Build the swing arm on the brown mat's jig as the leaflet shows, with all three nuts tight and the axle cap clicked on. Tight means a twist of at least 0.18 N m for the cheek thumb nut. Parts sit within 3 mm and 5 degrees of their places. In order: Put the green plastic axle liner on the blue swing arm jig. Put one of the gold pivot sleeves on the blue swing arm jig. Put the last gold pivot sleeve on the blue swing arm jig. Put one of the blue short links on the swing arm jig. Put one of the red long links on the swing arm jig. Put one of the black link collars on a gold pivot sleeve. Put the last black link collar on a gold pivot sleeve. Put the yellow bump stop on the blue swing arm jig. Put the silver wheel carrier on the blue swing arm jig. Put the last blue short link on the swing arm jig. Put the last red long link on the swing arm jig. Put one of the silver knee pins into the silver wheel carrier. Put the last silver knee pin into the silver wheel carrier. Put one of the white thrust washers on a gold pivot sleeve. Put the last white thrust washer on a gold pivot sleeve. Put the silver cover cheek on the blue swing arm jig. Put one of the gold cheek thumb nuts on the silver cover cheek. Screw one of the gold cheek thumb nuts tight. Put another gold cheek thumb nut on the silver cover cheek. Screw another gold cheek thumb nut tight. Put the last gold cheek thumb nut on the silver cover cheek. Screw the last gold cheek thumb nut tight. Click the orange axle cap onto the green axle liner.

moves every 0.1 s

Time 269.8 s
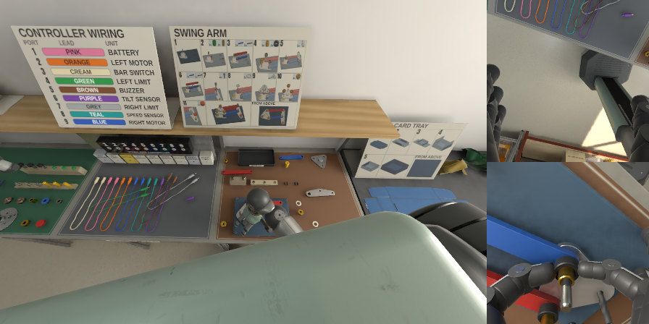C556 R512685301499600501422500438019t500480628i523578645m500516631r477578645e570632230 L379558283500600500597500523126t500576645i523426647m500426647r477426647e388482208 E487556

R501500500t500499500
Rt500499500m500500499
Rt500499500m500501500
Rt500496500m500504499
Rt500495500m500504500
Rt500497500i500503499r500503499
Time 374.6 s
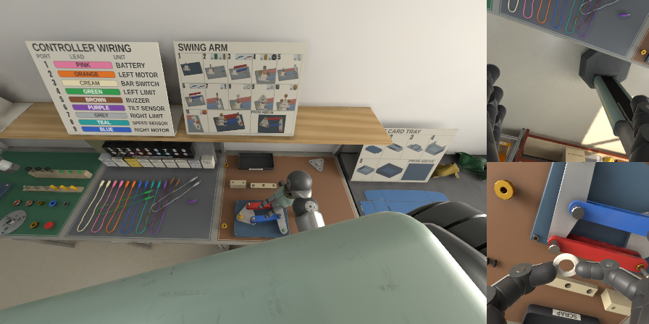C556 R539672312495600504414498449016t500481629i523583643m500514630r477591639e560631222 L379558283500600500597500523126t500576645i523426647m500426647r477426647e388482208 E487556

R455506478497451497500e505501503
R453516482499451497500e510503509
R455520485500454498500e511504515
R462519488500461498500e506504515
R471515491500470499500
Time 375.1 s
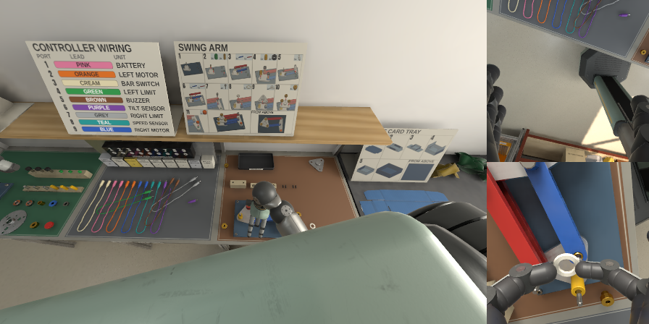C556 R516679303501600501483501401016t500481629i523583643m500514630r477591639e566633229 L379559283500600500597500523126t500576645i523426647m500426647r477426647e389482208 E487556

R485508495500484500500
hold
hold
hold
R501503499501500501500
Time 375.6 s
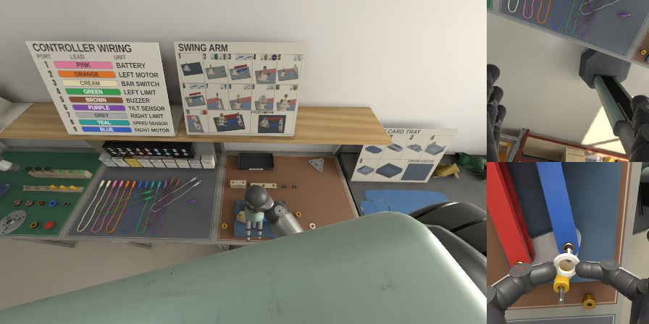C556 R512681302501600501497501400016t500481629i523583643m500514630r477591639e565633230 L379559283500600500597500523126t500576645i523426647m500426647r477426647e388482208 E487556

R501506498502500501500
R501508498
R502510499501500500500
R501513500
R501515500
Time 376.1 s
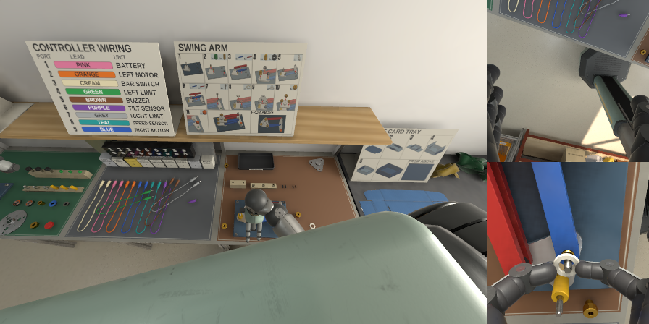C556 R512687302501600503498503400016t500481629i523583643m500514630r477591639e569633231 L379559283500600500597500523126t500576645i523426647m500426647r477426647e388482208 E487556

R501512499
R501506499
R501503500
R501501500
hold
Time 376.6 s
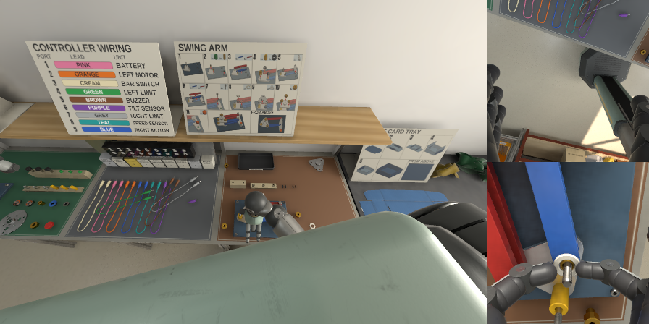C556 R512690302501600503497503400016t500481629i523583643m500515630r477591639e571633233 L379559283500600500597500523126t500576645i523426647m500426647r477426647e388482208 E487556

hold
Rt500502499m500497499
Rt500501500m500499500
Rt500499500m500500501
Rm500501500
Rt500498500
Rt500498500m500502500
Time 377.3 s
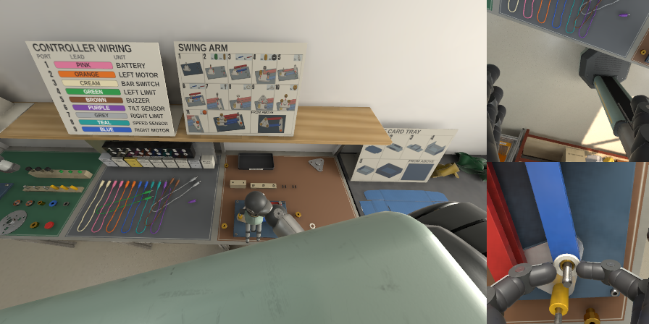C556 R511690302501600503497503400017t500480628i523583643m500515629r477591639e570633232 L379559283500600500597500523126t500576645i523426647m500426647r477426647e388482208 E487556

Rt500496500m500504500
Rt500493501i500507496m500508501r500504497
Rt500496501i500513492m500509502r500506495
Rt500499500i500513491m500509502r500506495
Ri500512491m500505501r500507494
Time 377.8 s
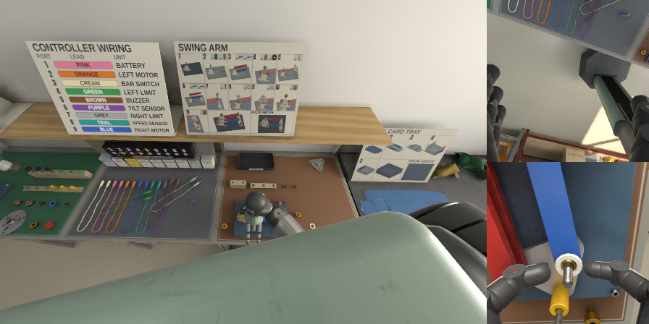C556 R512691302501600503497503400031t500475629i523593637m500524630r477596635e571633232 L379559283500600500597500523126t500576645i523426647m500426647r477426647e388482208 E487556

Rt500501500i500508493m500499500r500506495
Ri500506495r500505496
hold
hold
R501490499i500501499
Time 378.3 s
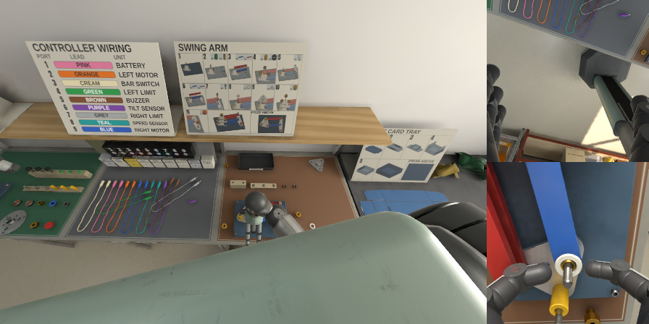C556 R512691302501600503497503400029t500476629i523602630m500523630r477603629e571633232 L379559283500600500597500523126t500576645i523426647m500426647r477426647e388482208 E487556

R501482499
R501479499
R501479499
R501479499
R501481500
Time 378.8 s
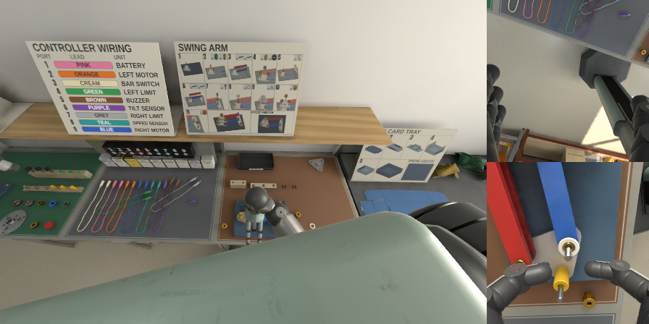C556 R512680301501600503498503400029t500476629i523602629m500523630r477602629e567633230 L379559283500600500597500523126t500576645i523426647m500426647r477426647e389482208 E487556

R501488500
hold
hold
hold
B499504498
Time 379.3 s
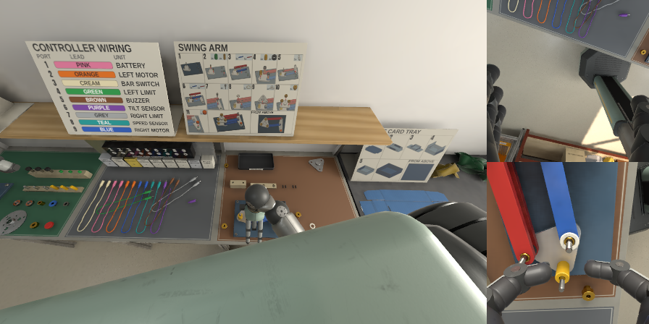C556 R511677301501600503497503400029t500476629i523602629m500523630r477602629e565633230 L379559283500600500597500523126t500576645i523426647m500426647r477426647e388482208 E487556

B498515491
B496529483
B495539477
B494541477
B495535480
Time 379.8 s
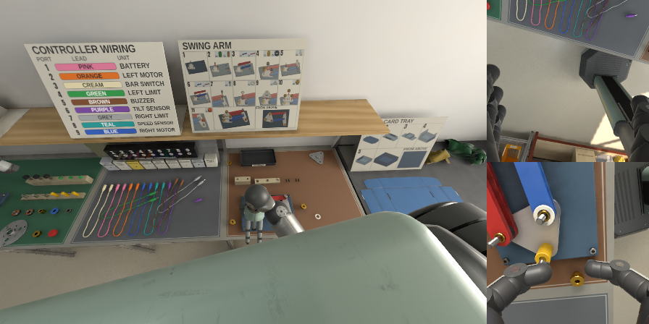C556 R512677302501600503498503400029t500476629i523602629m500523630r477602629e568633231 L379559283500600500597500523126t500576645i523426647m500426647r477426647e391482208 E487556

B497521488
hold
hold
hold
hold
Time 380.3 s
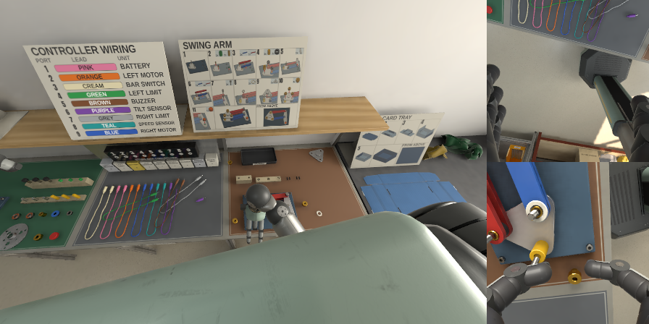C556 R511677301500600503497503400029t500476629i523602629m500523630r477602629e563633228 L379558283499600499597501522126t500576645i523426647m500426647r477426647e387482208 E487556

hold
hold
hold
hold
hold
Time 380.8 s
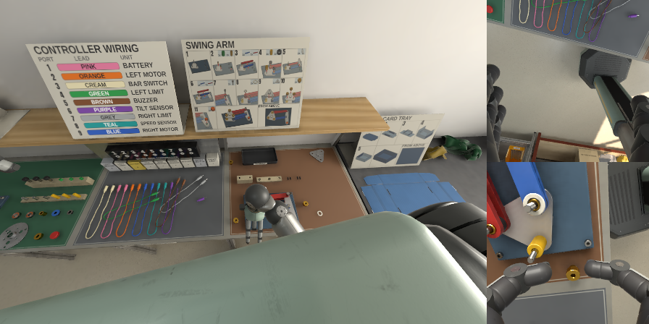C556 R512677302501600503497503400029t500476629i523602629m500523630r477602629e566633230 L379559283500600500597500523126t500576645i523426647m500426647r477426647e389482208 E487556

hold
R517499501500516500500t500497500m500503500
R532499502500533501500
R542500503500542501500
R547500503500546501500m500501500
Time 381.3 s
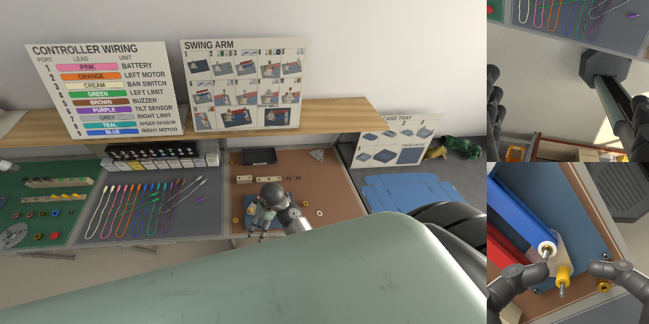C556 R526677303501600502450502413034t500473629i523602629m500525630r477602629e568631224 L379559283500600500597500523126t500576645i523426647m500426647r477426647e389482208 E487556

R549500504500547501500 L502499499
R549500505500548500500
R549500505500548500500
R549500506500548500500
R549500505500548500500
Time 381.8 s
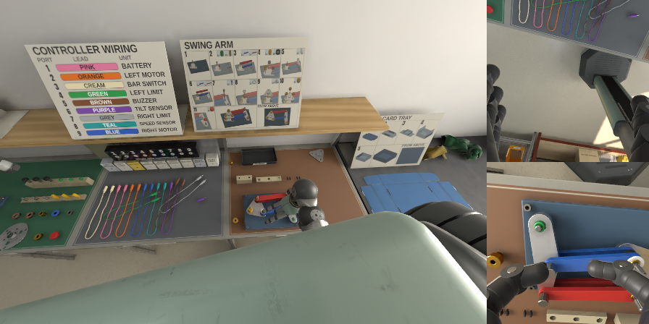C556 R552677306500600501401500487034t500473629i523602629m500526630r477602629e564628216 L379559283500600500597500523126t500576645i523426647m500426647r477426647e388482208 E487556

R549501506500548500500
R548506506500548499500
R547513506500547499500
R546522506500548500500
R544530505500548500500
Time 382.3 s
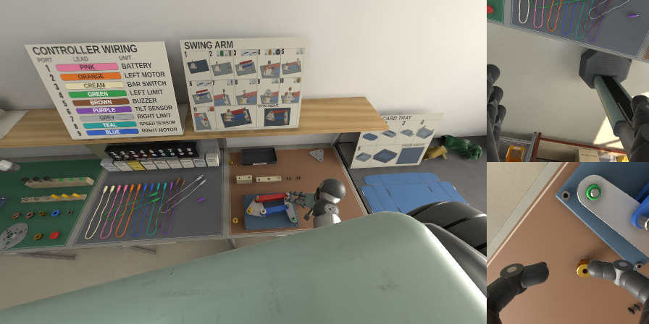C556 R577685309499600501429499571034t500473629i523602629m500526630r477602629e557630221 L379559283500600500597500523126t500576645i523426647m500426647r477426647e388482208 E487556

R544534506500547499500
R542534506500546499500
R536529505500539499500
R527522503500530499500
R515511501500516499500
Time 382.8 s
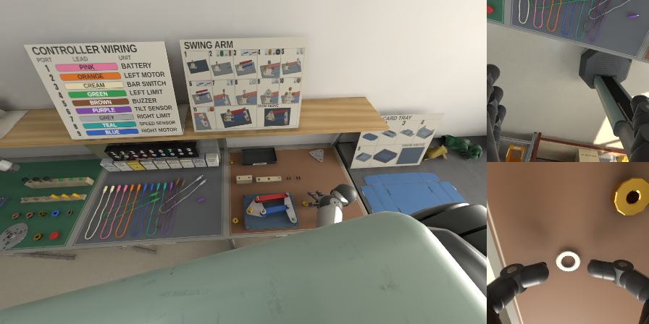C556 R595700312500600500493500600034t500473629i523602629m500526630r477602629e551634235 L379559283500600500597500523126t500576645i523426647m500426647r477426647e388482208 E487556

R505503500
hold
hold
hold
hold
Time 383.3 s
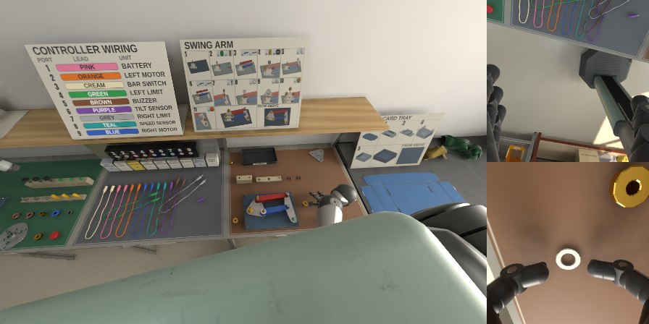C556 R596700312500600500494500600034t500473629i523602629m500526630r477602629e551634236 L379559283500600500597500523126t500576645i523426647m500426647r477426647e388482208 E487556

R500500500
R500500500
R500500500
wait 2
R501503500
R501507500
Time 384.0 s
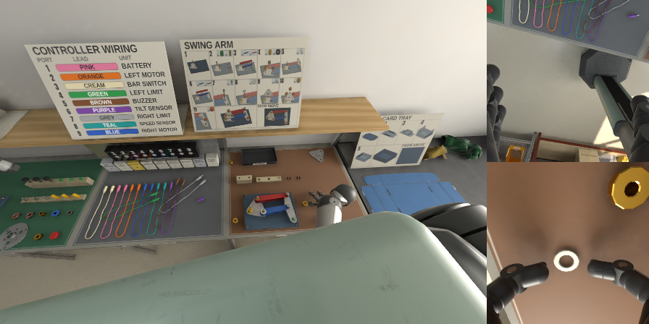C556 R595701313501600500494500600034t500473629i523602629m500526630r477602629e551634236 L379559283500600500597500523126t500576645i523426647m500426647r477426647e388482208 E487556

R500508500
R501505500
R501502500
hold
hold
Rt500504501m500497501
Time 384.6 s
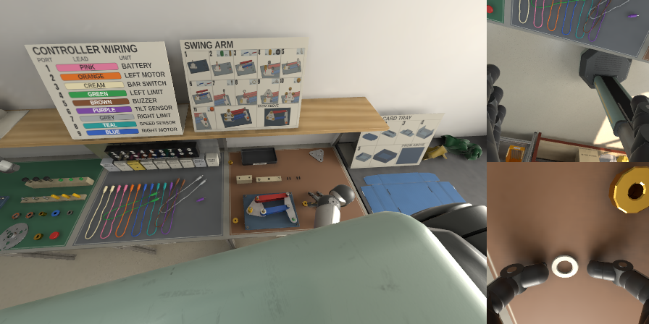C556 R595703313500600501494500600034t500473629i523602629m500525630r477602629e550634238 L379559283500600500597500523126t500576645i523426647m500426647r477426647e388482208 E487556

Rt500505501m500496501
Rt500505500
R501502499m500495500
Rm500495500
Rt500502500
